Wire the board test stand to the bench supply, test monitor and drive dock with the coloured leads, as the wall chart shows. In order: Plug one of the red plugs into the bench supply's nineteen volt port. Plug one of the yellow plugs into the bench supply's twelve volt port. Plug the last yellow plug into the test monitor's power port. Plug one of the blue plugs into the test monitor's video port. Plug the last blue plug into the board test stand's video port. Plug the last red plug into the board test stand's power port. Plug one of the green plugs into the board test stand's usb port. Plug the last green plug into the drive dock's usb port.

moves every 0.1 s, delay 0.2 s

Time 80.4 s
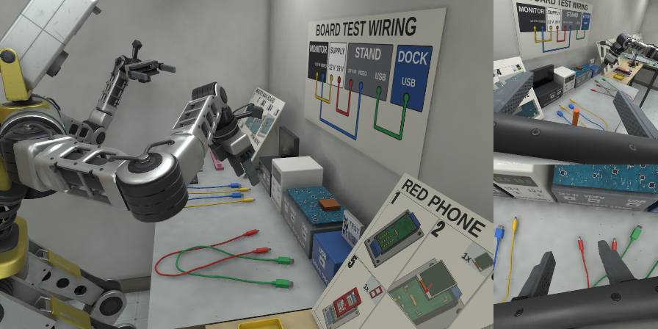C520 R503581448537590523552500415045e470550368 L428529564576507436435513425110e358583567

R503543501500501500500
R502536501
R502527501
R501516501
hold
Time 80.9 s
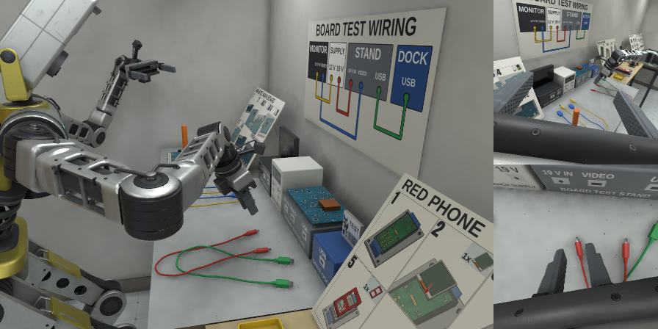C520 R505602449537590522551500414027e469557367 L428529564576507436435513425110e358583567

R500501500
hold
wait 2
R500501500500501500490
hold
hold
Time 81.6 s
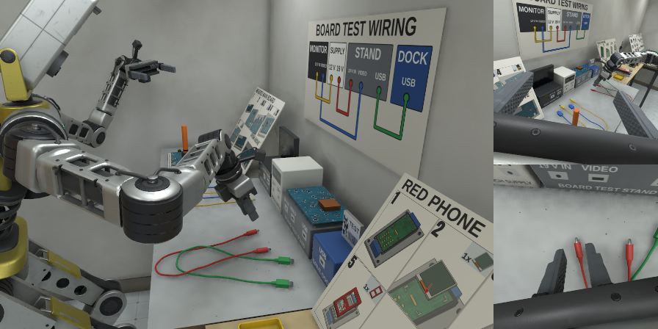C520 R505605449537590522551500414027e469558367 L428529564576507436435513425110e358583567

hold
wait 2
R500509500
R500518500
R500519500
R499514500
